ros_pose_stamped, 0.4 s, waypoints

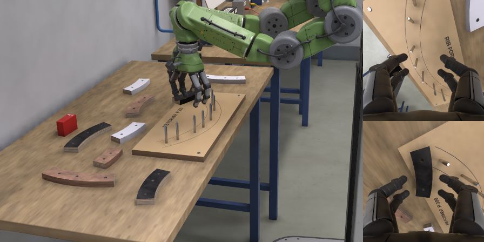R 516 -113 73, -1 0 -100, -87 49 1, 66, tips 18 -41 147, 18 41 147, -18 41 146, -18 -41 146. L 453 152 118, 0 0 -100, 81 -58 0, 66, tips 18 41 147, 18 -41 147, -18 -41 147, -18 41 147. Base. Camera 133 1780 710, 20 -91 -37, -98 -19 -5
right_pose: {position: {x: 0.5157, y: -0.1128, z: 0.0725}, orientation: {x: 0.504, y: -0.864, z: -0.002, w: 0.004}}
right_gripper: {position: 0.0660}
right_thumb: {thumb_x: 0.0183, thumb_y: -0.0411, thumb_z: 0.1467}
right_index: {index_x: 0.0184, index_y: 0.0409, index_z: 0.1468}
right_middle: {middle_x: -0.0184, middle_y: 0.0407, middle_z: 0.1465}
right_ring: {ring_x: -0.0184, ring_y: -0.0406, ring_z: 0.1464}
left_pose: {position: {x: 0.4525, y: 0.1518, z: 0.1179}, orientation: {x: 0.889, y: 0.458, z: -0.001, w: 0.001}}
left_gripper: {position: 0.0664}
left_thumb: {thumb_x: 0.0184, thumb_y: 0.0415, thumb_z: 0.1469}
left_index: {index_x: 0.0184, index_y: -0.0409, index_z: 0.1468}
left_middle: {middle_x: -0.0184, middle_y: -0.0409, middle_z: 0.1468}
left_ring: {ring_x: -0.0184, ring_y: 0.0409, ring_z: 0.1468}
base: {forward: 0.0000, left: 0.0000, turn_left: 0.000}

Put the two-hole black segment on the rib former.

right_pose: {position: {x: 0.5158, y: -0.1130, z: 0.0389}, orientation: {x: 0.504, y: -0.864, z: -0.001, w: 0.001}}
right_gripper: {position: 0.0665}
right_thumb: {thumb_x: 0.0183, thumb_y: -0.0407, thumb_z: 0.1467}
right_index: {index_x: 0.0184, index_y: 0.0413, index_z: 0.1468}
right_middle: {middle_x: -0.0184, middle_y: 0.0402, middle_z: 0.1464}
right_ring: {ring_x: -0.0184, ring_y: -0.0402, ring_z: 0.1464}
left_pose: {position: {x: 0.4526, y: 0.1518, z: 0.1178}, orientation: {x: 0.889, y: 0.458, z: -0.001, w: 0.001}}
left_gripper: {position: 0.0666}
left_thumb: {thumb_x: 0.0184, thumb_y: 0.0413, thumb_z: 0.1469}
left_index: {index_x: 0.0184, index_y: -0.0413, index_z: 0.1469}
left_middle: {middle_x: -0.0184, middle_y: -0.0413, middle_z: 0.1469}
left_ring: {ring_x: -0.0184, ring_y: 0.0413, ring_z: 0.1469}
base: {forward: -0.0002, left: 0.0000, turn_left: 0.000}
